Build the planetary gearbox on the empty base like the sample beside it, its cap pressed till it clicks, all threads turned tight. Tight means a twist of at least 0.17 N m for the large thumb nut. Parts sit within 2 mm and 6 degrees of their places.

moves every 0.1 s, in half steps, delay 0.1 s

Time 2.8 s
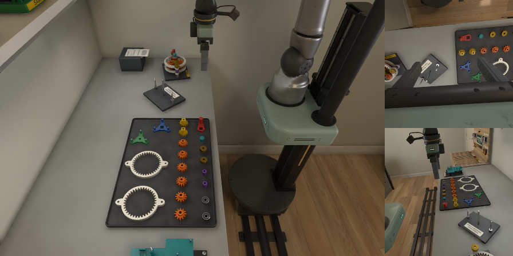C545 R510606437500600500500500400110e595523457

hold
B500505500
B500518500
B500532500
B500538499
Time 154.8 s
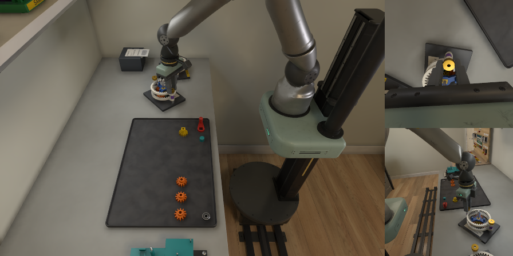C545 R480650454500600501426500433021e550538431

R502500498498604500500
R502500498498604500500e493512464
R500500498500606500500
R500502498500606500500
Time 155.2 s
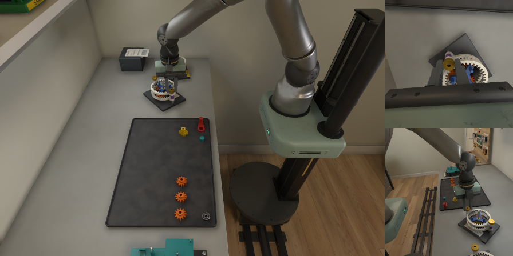C545 R480650454500600501400500507022e548541424

R500502498500606500500
R500502498500606500500
R500502498500606500500
R500502498500606500500
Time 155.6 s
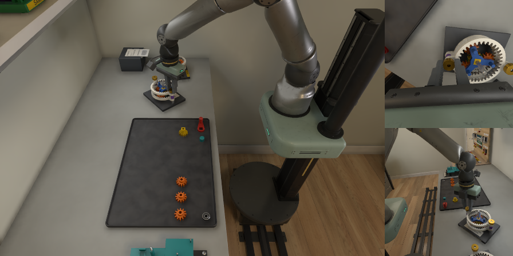C545 R480650454500600500437500578021e547544416

R500502498500604500500
R500502498500598500510
R500502498500560500500
R500502500500520500500
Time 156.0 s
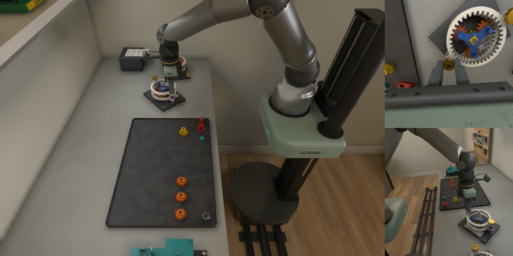C545 R480650453500600500498500600031e545548409

R502500502
R502500500500492500500
R500500500500452500500
R500500502500412500500
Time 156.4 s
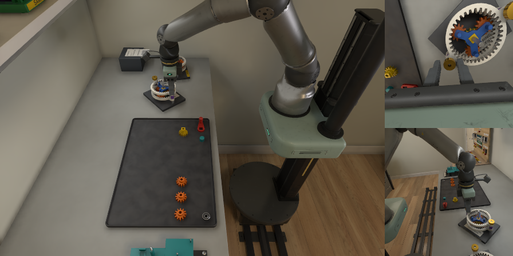C545 R480650454500600500484500599031e546547411

R500500502500396500500e507480534
R500500500500392500500
R500500500500392500500
R500498500500392500500
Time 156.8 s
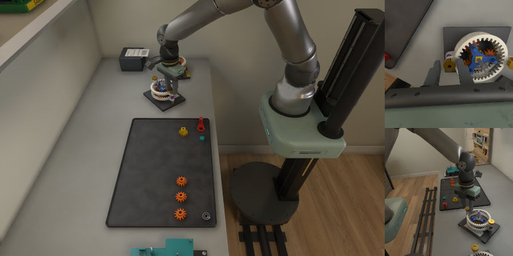C545 R480650454500600501417500556031e547542419

R500498498500392500500
R500500500500392500500
R500500502500394500500
R500500500500394500500
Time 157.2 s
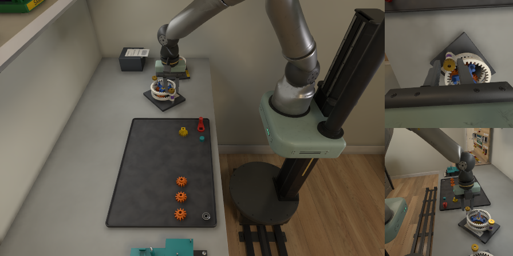C545 R480650454499600500403500476031e549539427

R500500500500392498500
R500500500500392498500
R500500500500392500500e503494524
R500500500500392500500
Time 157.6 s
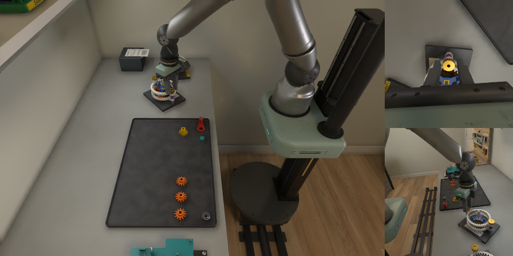C545 R480650454500600500453500412031e550538434

R500500498500392500500
R500500500500392500500
R500500500500392500500
R500500500500392500500
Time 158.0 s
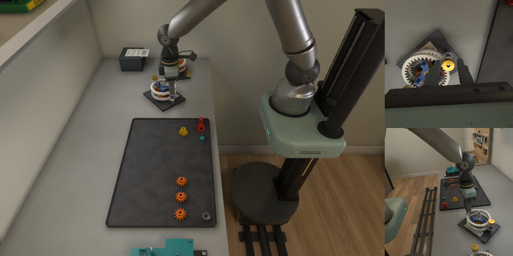C545 R480650454500600500534500406031e551537440

R500500500500392500500
R502500500500394498500
R500500500500394500500
R500500500500392500500
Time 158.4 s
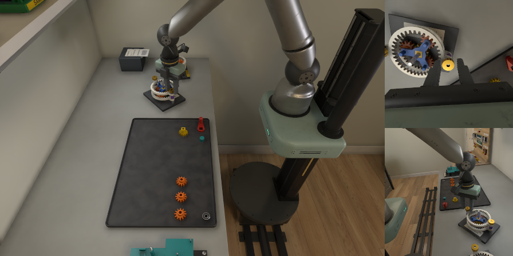C545 R480650454500600500592500462031e551536446

R500500500500392500500
R500500500500392500500e501500518
R500500500500392500500
R500500500500392500500
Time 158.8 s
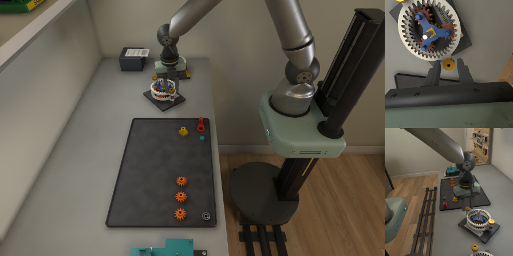C545 R480650454500600500590500543031e551536451

R500500502500392500500
R500500500500400500500
R500500500500440500500
R500500500500480500500
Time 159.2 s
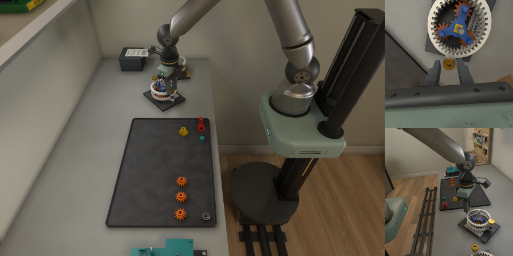C545 R480650454500600500543500590031e552537456

hold
R500500500500500500480
hold
hold
